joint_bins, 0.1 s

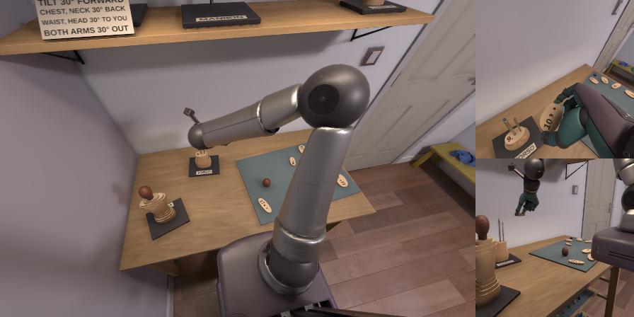R joints 20 30 57 112 95 -59 -27, 551 122 262, 40 24 -89, 50 -87 -1, 38, tips 15 11 125, 15 83 126, 7 45 63, -10 42 56, -22 42 51. Torso joints 686. Base. Camera 16 138 805, 61 -13 -78, -21 -98 0

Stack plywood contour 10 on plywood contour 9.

117 135 124 117 133 112 134 61 128 128 128 128 128 128 128 128 128 128 128 128 128 128 128 128 128 128 128
